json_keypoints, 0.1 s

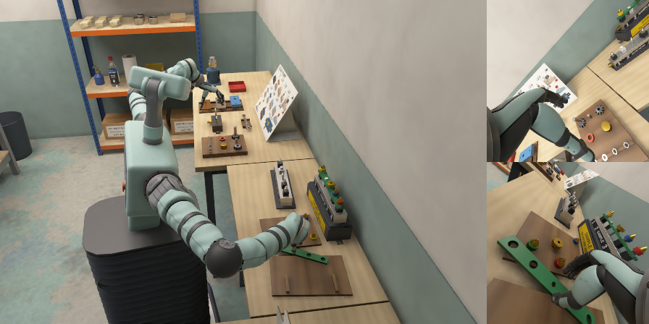R 474 -312 42, 0 0 -100, 63 78 0, 36, tips 12 15 104, 17 64 105, 3 64 106. L 351 422 265, 0 0 -100, -100 0 0, 81, tips 13 10 103, 18 -89 104, 3 -90 105. Base. Camera 57 -1152 1002, 22 80 -55, 96 -28 -1
{"right": {"points": [473.8, -312.5, 161.9, 456.6, -334.1, 41.8, 491.9, -290.3, 42.0], "thumb": [12.1, 14.9, 104.3], "index": [17.4, 63.6, 105.2], "middle": [3.5, 63.8, 105.5]}, "left": {"points": [351.4, 422.2, 385.2, 300.9, 422.1, 265.3, 401.5, 422.0, 265.1], "thumb": [12.7, 10.3, 103.3], "index": [17.8, -89.0, 104.3], "middle": [3.5, -89.5, 105.3]}, "base": [0.0, 0.0, 0.000]}

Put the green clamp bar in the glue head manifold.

{"right": {"points": [473.4, -312.4, 146.4, 456.2, -334.1, 26.3, 491.6, -290.3, 26.5], "thumb": [12.2, 14.7, 104.3], "index": [17.3, 63.7, 105.2], "middle": [2.6, 63.5, 105.4]}, "left": {"points": [351.4, 421.8, 385.3, 300.9, 421.9, 265.4, 401.5, 421.7, 265.2]}, "base": [0.0, -0.1, 0.000]}
